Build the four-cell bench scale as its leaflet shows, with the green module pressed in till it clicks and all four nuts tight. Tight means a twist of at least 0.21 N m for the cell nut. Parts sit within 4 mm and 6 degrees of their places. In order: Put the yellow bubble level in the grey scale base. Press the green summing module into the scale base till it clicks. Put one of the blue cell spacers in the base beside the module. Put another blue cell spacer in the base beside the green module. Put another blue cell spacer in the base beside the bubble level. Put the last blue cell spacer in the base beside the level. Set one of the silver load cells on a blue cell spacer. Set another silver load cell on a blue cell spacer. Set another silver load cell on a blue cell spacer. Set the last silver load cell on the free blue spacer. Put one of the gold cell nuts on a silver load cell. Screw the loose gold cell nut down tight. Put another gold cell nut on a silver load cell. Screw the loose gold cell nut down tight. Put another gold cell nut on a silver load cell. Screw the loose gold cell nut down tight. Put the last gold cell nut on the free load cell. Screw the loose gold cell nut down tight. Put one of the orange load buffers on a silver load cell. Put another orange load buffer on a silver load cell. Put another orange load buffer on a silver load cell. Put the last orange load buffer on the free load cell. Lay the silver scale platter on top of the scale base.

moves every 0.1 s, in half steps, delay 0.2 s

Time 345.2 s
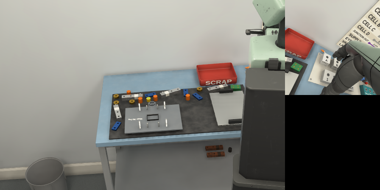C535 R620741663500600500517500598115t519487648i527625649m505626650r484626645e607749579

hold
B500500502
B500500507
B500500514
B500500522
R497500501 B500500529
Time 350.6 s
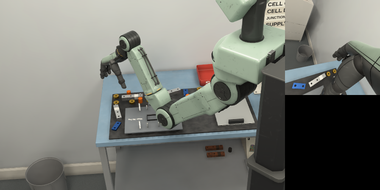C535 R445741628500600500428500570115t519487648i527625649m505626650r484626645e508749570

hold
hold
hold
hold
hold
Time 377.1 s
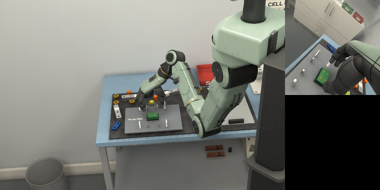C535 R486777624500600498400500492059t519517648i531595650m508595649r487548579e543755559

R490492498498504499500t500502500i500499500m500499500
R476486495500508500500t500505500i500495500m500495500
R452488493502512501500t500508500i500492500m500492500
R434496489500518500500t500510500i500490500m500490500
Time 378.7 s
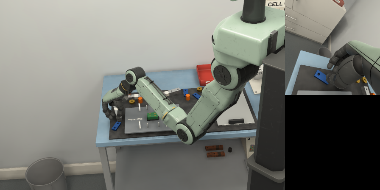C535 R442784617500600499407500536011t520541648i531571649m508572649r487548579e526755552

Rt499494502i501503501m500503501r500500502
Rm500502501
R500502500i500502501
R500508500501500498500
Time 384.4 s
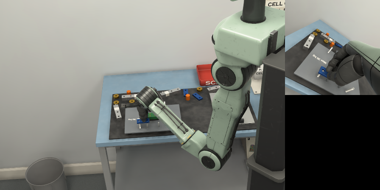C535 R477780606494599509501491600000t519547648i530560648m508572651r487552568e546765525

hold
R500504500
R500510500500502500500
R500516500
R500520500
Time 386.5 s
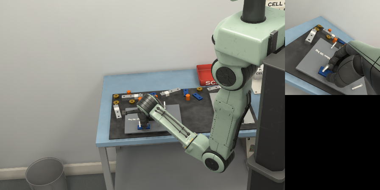C535 R477789606494599509502491600012t519541649i531572650m508572650r487548578e549766523

hold
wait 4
R502490501
R505478504500502500500
R510458516500510500500
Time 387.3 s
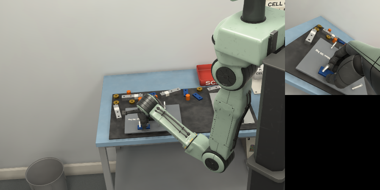C535 R477789606494599509502491600015t519539649i531572650m508573650r487549580e549766523

R521444530498520499500
R537450548496532498500
R547462564496540498500
R555480575496548498500
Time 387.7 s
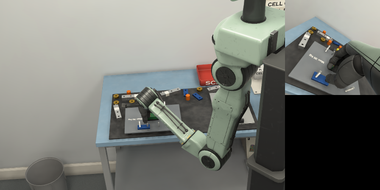C535 R480780610494599510510491599015t519539649i531572650m508573650r487549580e545765527

R559492581496552498500
R561498582497552496500
R562500583497552496500
R562500583496554498500
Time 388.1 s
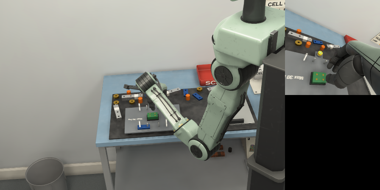C535 R491775625497600508543494590015t519539649i531573650m508573650r487549580e537762538

R562500583498554499500
R562500583498552499500
R563500581497552501500
R563500581497552501500
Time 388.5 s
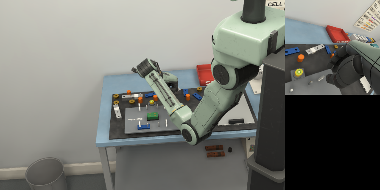C535 R505775643501600505575496566015t519539649i531573650m508573650r487549580e531755554

R561500580497552501500
R555498575497548501500
R551498569499542502500
R544504556500536500500
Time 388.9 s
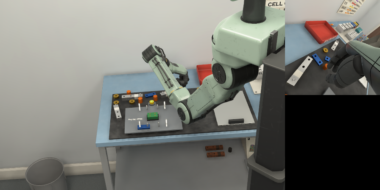C535 R519775661501600501595499531015t519539649i531573650m508573650r487549580e529744574

R536512546500530500500
R523526531502520501500
R511544514502508501500
R505546504500502500500
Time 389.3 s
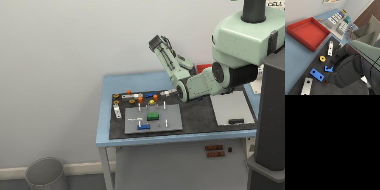C535 R528776673501600500600499506015t519539649i531573650m508573650r487549580e530730589

R500532500
R498516499
hold
hold
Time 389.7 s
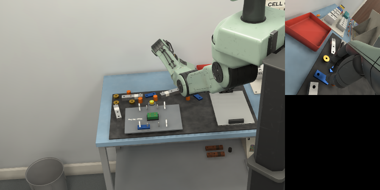C535 R531785676500600499600500498015t519539649i531573650m508573650r487549580e530727592

R497506501
R497516501502498501500
R499528502
R500538500
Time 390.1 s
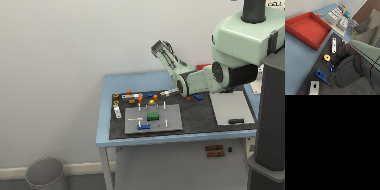C535 R531787676500600500600500499015t519539649i531573650m508573650r487549580e530727592

R500532500
R500520500
R500508500
hold
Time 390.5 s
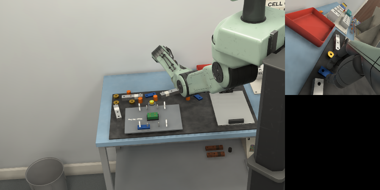C535 R531794676500600500600500499015t519539649i531573650m508573650r487549580e530727592

hold
R500502500
Rt500502500i500498500m500498500
R500502500t500505500i500495500m500495500
Ri500495500m500495500
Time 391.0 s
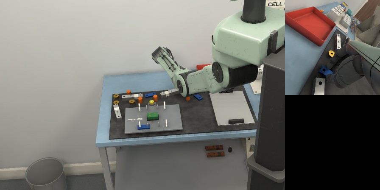C535 R530795676500600501600500500014t519539649i531573650m508573650r487549580e530727592

Rt500506500i499500500m500500499
Rt500507499
Rt500507500i500502500
Rt501506500
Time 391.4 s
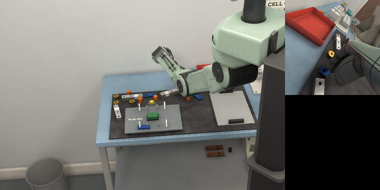C535 R530794676500600501600500500009t519542649i531570650m508571650r487549580e530727592

Rt501506500
R503504499t501506498i500495499m500497500r500500499
R503502499t502512496i499492498m499494499r500500496
R503500499t502516494i499491497m499492497
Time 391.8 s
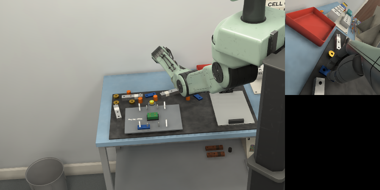C535 R530794676499600501600501500006t519547650i531571650m508572649r487549580e530727592

R503496499r500500496
R500486500r500500497
R500474500r500500497
R500452500r500500497
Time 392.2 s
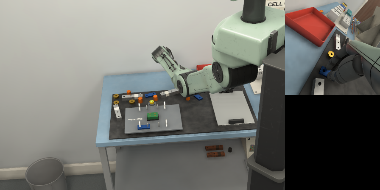C535 R531793676500600500600500499003t518547649i531567649m508572651r487549575e530727592

R499434497r500501497
R494428490500494500500
R490434480498486499500r500501497
R484456464498478499500
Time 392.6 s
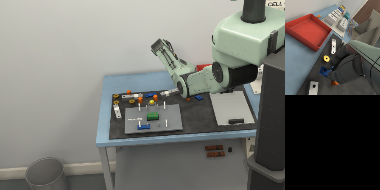C535 R530782676500600501600500500003t518547649i531567649m508572651r487549571e530728591

R477476451501470498500
R472490442501464498500r500501498
R471496435499458497500
R469500430499454497500
